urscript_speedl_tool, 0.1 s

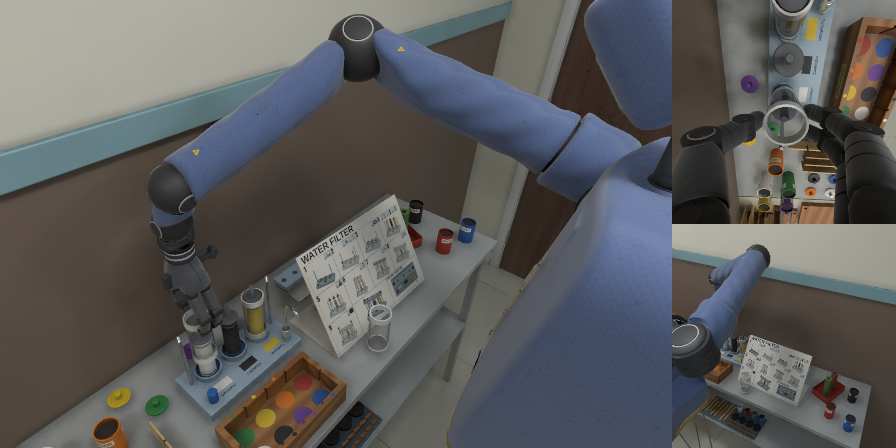R -303 748 676, 0 100 0, 77 0 -64, 49, tips 0 -36 176, 15 35 178, -15 37 178. Base. Camera 1822, 1 58 81, 100 -2 0

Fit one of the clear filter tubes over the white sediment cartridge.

speedl(in_tool([0.001, 0.000, 0.063, 0.00, 0.00, 0.00]), a=5)
rq_move(198)
set_thumb([0.000, 0.000, 0.000])
set_index([0.000, 0.000, 0.000])
set_middle([0.000, 0.000, 0.000])
set_base([0.000, 0.000, 0.00])
